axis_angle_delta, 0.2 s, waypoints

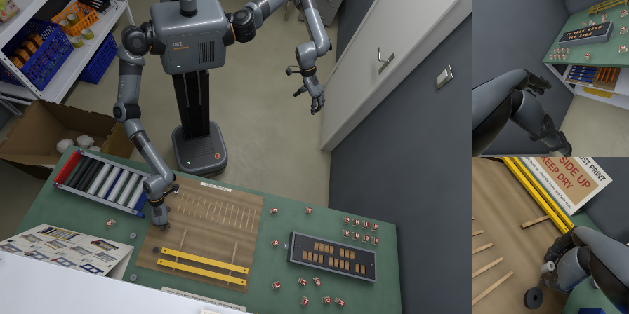R 687 -286 27, 0 0 -100, 99 -16 0, 21, tips 16 28 123, 25 66 124, 6 66 125, -13 40 67. L 399 442 324, 0 0 -100, -90 -43 0, 96, tips 17 13 122, 29 -106 123, 6 -107 125, -18 -107 121. Base. Camera 951 -139 1178, -39 20 -90, 29 95 9

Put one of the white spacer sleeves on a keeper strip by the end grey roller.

right position: 0.0 0.0 0.0; gripper: 1.4; thumb: 0.0 0.4 0.0; index: 0.0 -0.4 0.0; middle: 0.0 -0.6 0.0; ring: 0.0 0.0 0.0
left position: 0.0 0.0 0.0
base: 0.0 0.0 0.0
